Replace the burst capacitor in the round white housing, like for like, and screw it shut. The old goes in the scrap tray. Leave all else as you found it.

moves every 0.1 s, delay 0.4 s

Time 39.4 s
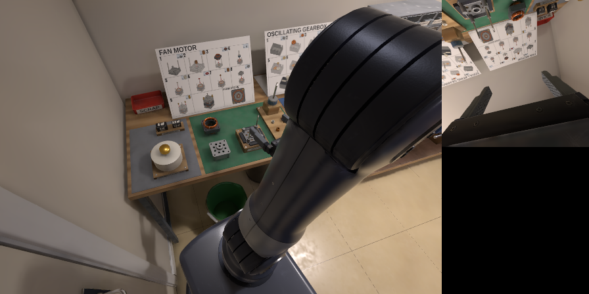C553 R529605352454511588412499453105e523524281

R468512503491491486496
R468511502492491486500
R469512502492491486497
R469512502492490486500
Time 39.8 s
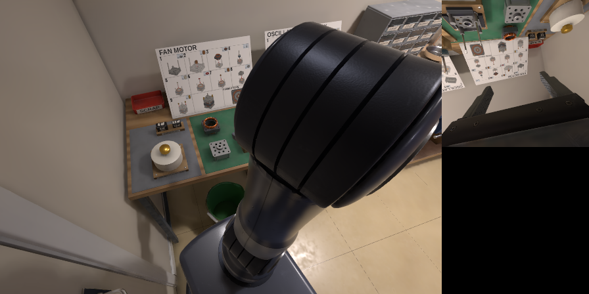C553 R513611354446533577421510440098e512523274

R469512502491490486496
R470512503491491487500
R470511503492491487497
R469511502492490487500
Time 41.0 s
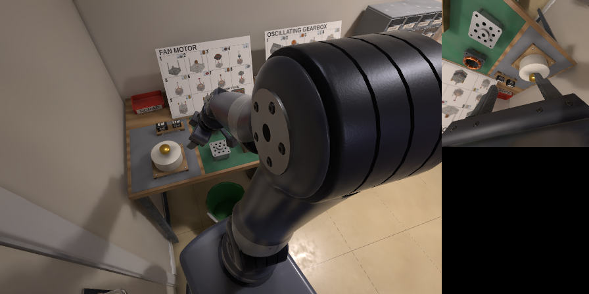C553 R471626357461586533465519408077e514523273

R472509502492490487497
R472510503491491487500
R473509503492492487500
R477507502494493490500
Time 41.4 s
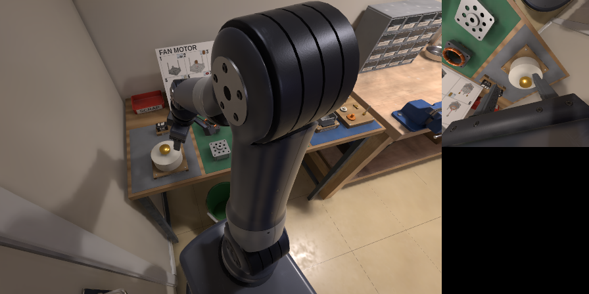C553 R458631357477596517481513403070e507524287

R484505501495494493500
R493502500497497496500
R498500500499499499497
hold
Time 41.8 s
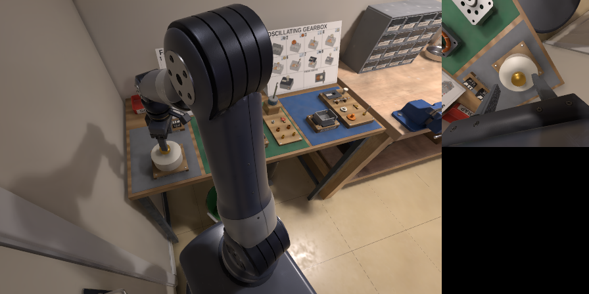C553 R447634358493600505495504400067e494529300

hold
hold
hold
hold
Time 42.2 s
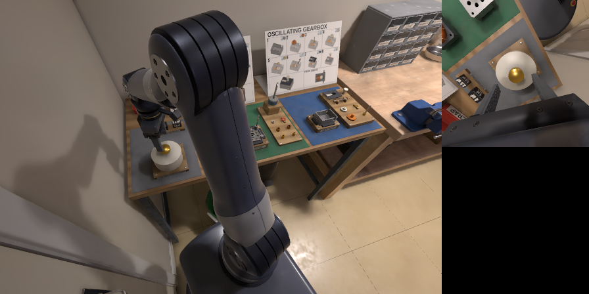C553 R443636359501600500500500400064e488532305

hold
R502499499
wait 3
R500509499500500500492
R499519498500500500485
R499522499
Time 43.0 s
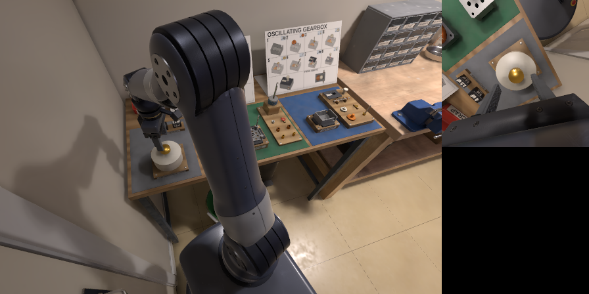C553 R443635358500600500500500400064e489532304

R500522499500500500491
R501521499
R501517499
R501509499
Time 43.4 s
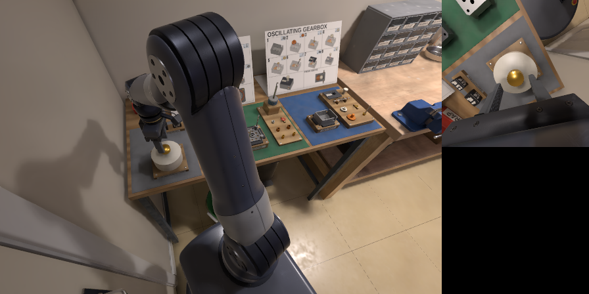C553 R443641358500600500500500400051e487533306

hold
hold
R501499500500500500481
hold
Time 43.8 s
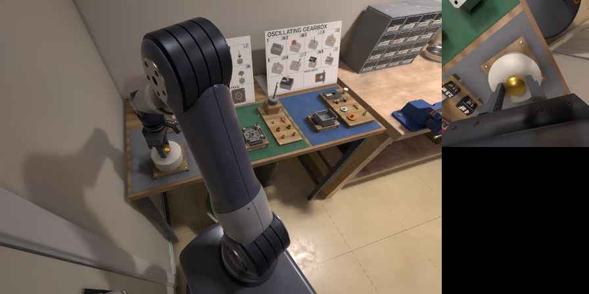C553 R443649358501600500500500400046e484535310

hold
hold
hold
hold
R501500499500478501500
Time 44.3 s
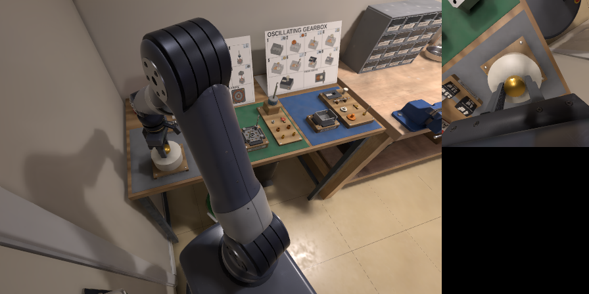C553 R443649358501600500500500400038e484536310

R501500499500456501500
R501499499500447500500
R501499499500447500500
R500499499499447500500
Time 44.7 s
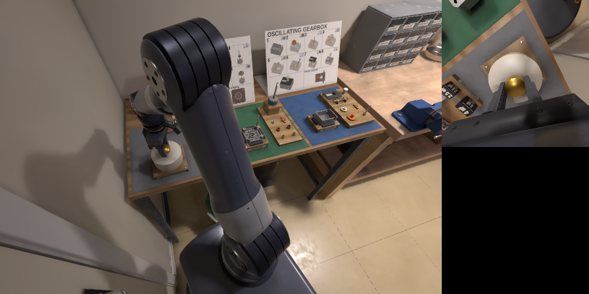C553 R443649358500600500504500400036e484536310

R500499499499448500500
R500499499499448500500
R500499499499449500500
R500499499499449499500
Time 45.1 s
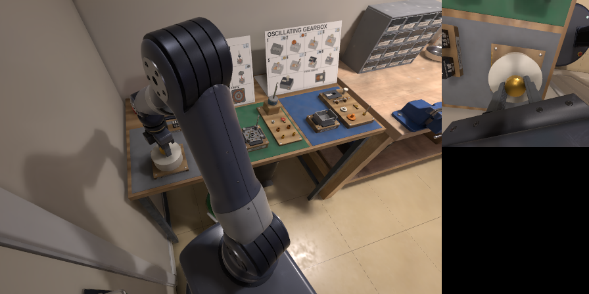C553 R443649358500600500573500432036e484535310

R500499499499448499500
R500499499499447499500
R500499499499448499500
R500499499499448499500
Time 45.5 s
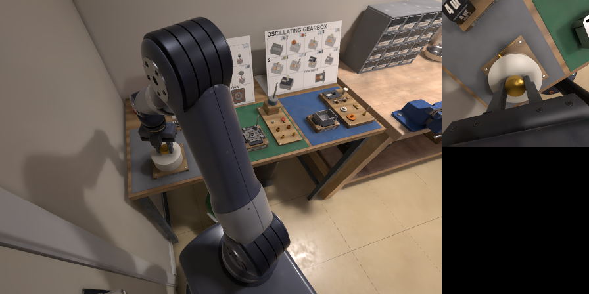C553 R443649358500600501600501494036e484535309

R500499499499449499500
R500499499500448500500
R500499499500448500500
R500499499499449500500
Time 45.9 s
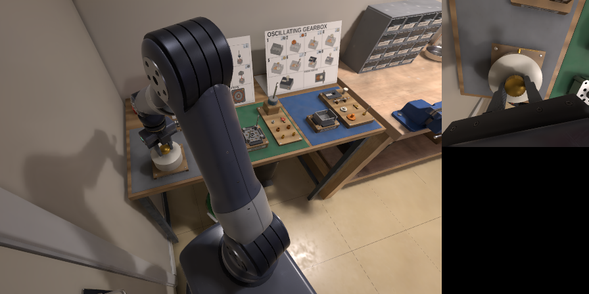C553 R443649358499600500567500574036e484535309

R500499499499448500500
R500499499499448500500
R500499499499448500500
R500499499499448500500
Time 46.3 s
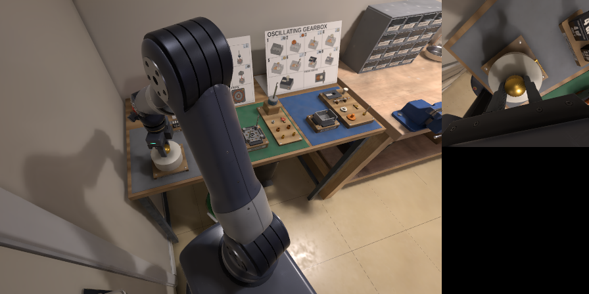C553 R443649358500600500495500600036e484535309

R500499498499449499500
R500499498499448499500
R500499498499448499500
R500499498499447499500
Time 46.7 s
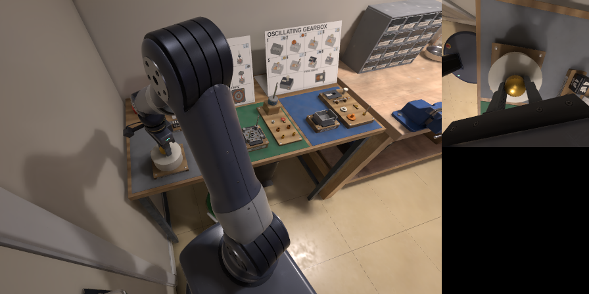C553 R443649358499600500425499567036e484535310

R500499498499451499510
R500499498499470499508
hold
R501500500
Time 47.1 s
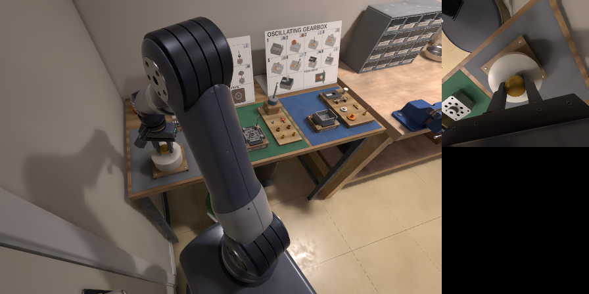C553 R443649358499600501400499494036e484535309

hold
hold
hold
R501499500500522500500
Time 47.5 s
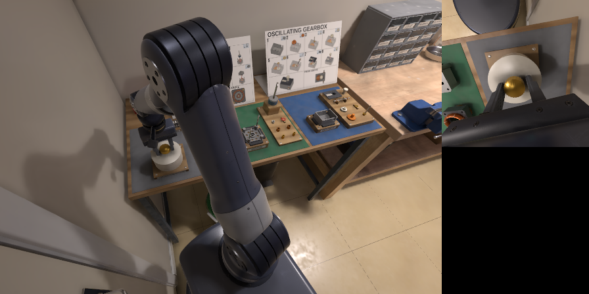C553 R442649358500600500409500458044e484535310

R501499500500543500500
R501500500501551500500
R501500500501551500500
R501499499500552500500
R501499499500551500500
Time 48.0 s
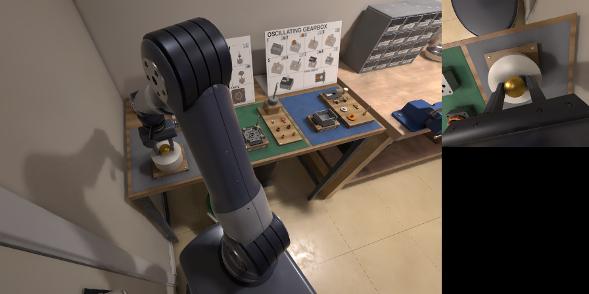C553 R442649358500600500407500462044e484536310

R501499500501551500500
R501499500501551500500
R501500500500552500500
R500500500500552500500
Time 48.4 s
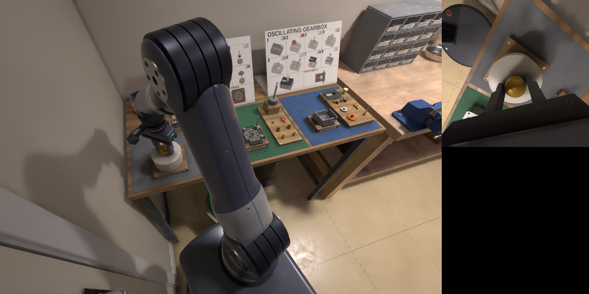C553 R443649358500600500411500547044e484536310

R500499500500551500500
R501499499500551500500
R501500499500551500500
R501500500501551500500
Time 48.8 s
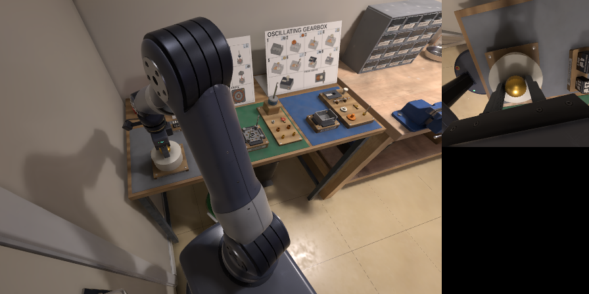C553 R443649358500600500470500595044e484535310

R501499500501552500500
R501499500500551500500
R501499500500551500500
R501500500500551500500
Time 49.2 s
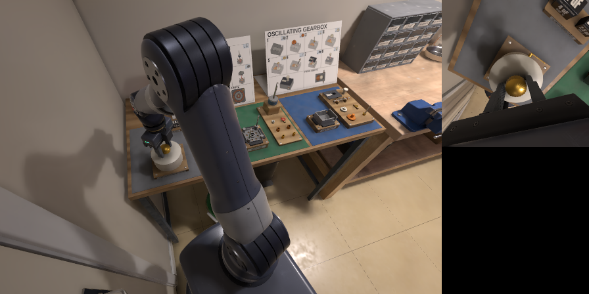C553 R442649358500600500546500589044e484536310

R501500499501552500500
R501499499501551500500
R501499499500551500500
R501499500500552500500
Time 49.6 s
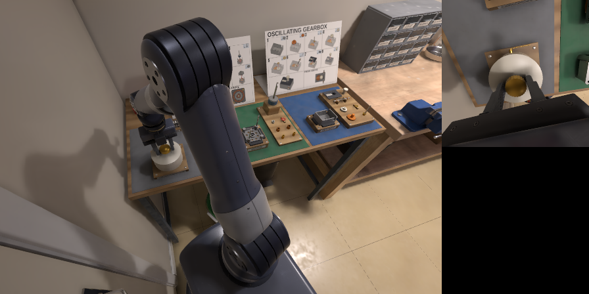C553 R442649358500600500592500540044e484536310

R501500500501552500500
R501500500501551500500
R501499500501552500500
R501499500500552500500
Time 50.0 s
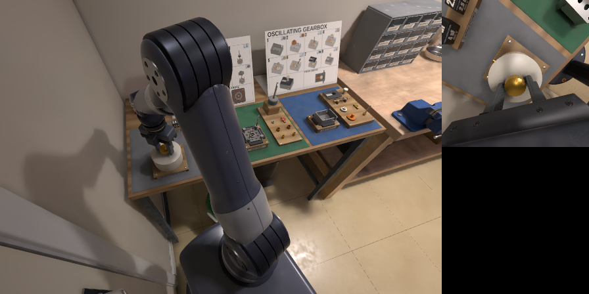C553 R443649358500600500589500455044e484535310

R500499499500551500500
R500500500501548500500
R501500500501530500500
R501500499500510500500
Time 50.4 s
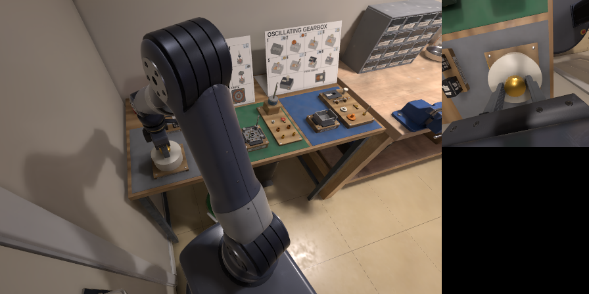C553 R443649358501600500530500405044e484536310

R501499499
R501499500500500500483
hold
hold
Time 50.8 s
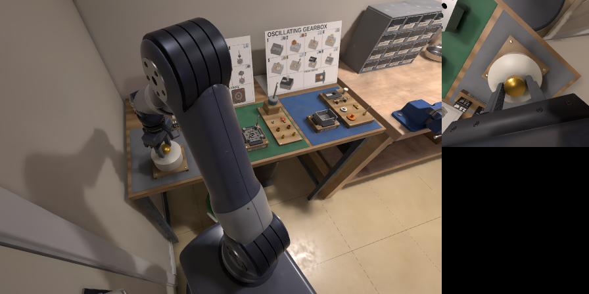C553 R442649358500600500467500405044e484536310

hold
hold
hold
R501500499500478500500
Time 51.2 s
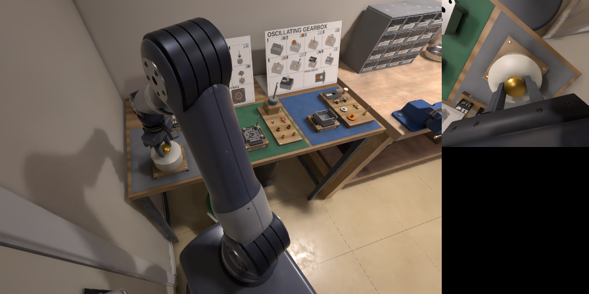C553 R443649358501600500466500406037e484536310

R501499499500456501500
R501499499500449501500
R501499499499448500500
R500499499499449500500
R500499499499449500500
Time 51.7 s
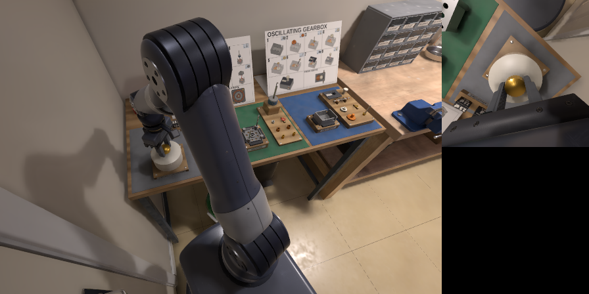C553 R443649358501600500479500402037e484536310

R500499499499449500500
R500499499499447500500
R500499499499448500500
R500499499499449499500
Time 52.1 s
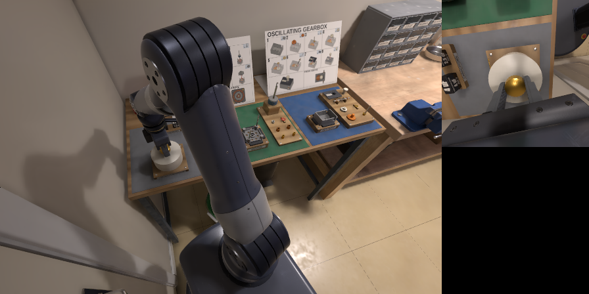C553 R443649358500600501554501416037e484535309

R500499499499449499500
R500499499499449499500
R500499499499449499500
R500499499499448499500
